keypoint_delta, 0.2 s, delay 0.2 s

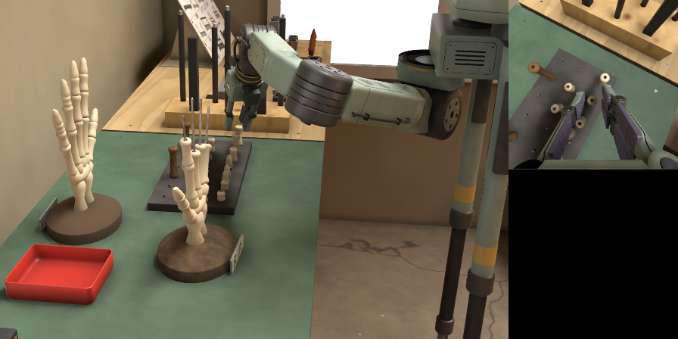R -34 591 1632, -18 88 44, 92 -1 39, 29. Base. Camera 1491, 0 40 92, 100 -1 0

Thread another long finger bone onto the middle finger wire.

R499535501499501498499501498 B500500500
